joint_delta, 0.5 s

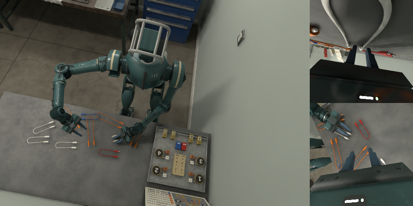R joints 84 71 -78 89 116 -75 -54, 502 -333 987, 20 54 -82, 94 -35 0, 40. L joints 19 -5 -36 89 30 -56 154, 484 -133 797, 41 -71 -57, 87 50 0, 28. Torso joints 356. Base. Camera 787 18 2203, -42 6 -91, -12 99 12

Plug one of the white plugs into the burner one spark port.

L499500500498500502498500 B500500500
